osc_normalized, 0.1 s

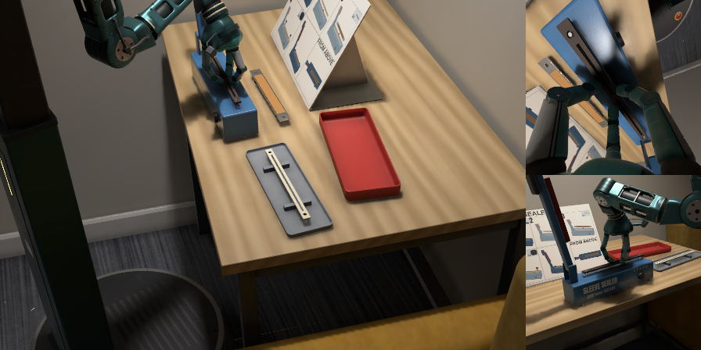R 382 18 102, 0 0 -100, -27 96 0, 31, tips 0 -29 153, 12 7 154, -25 14 152. Base. Camera -358 -1425 1056, 39 69 -61, 85 -53 -5

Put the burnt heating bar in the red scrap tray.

[-0.003, 0.003, 0.034, 0.000, 0.000, 0.000, 0.78, 0.000, 0.000, 0.000, 0.000, 0.000, 0.000, 0.000, 0.000, 0.000, 0.000, 0.000, 0.000]
